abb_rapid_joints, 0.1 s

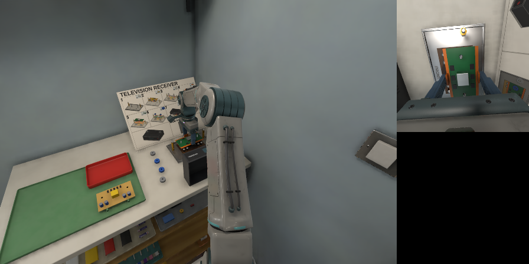R joints 31 45 21 76 -17 63 79, 640 -198 902, 0 -1 -100, 100 5 0, 71. Torso joints 459. Base. Camera -1 108 1484, 69 -39 -61, -49 -87 0
MoveAbsJ [31.0,44.7,20.8,75.6,-16.7,62.5,78.8], vmax, fine, tool0;
g_MoveTo 71.3;
Set_torso [458.7];
Set_base [0.0,0.0,0.0];

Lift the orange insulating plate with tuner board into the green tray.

MoveAbsJ [31.0,43.8,20.9,74.8,-16.2,64.1,78.5], vmax, fine, tool0;
g_MoveTo 68.5;
Set_base [0.1,0.0,0.0];
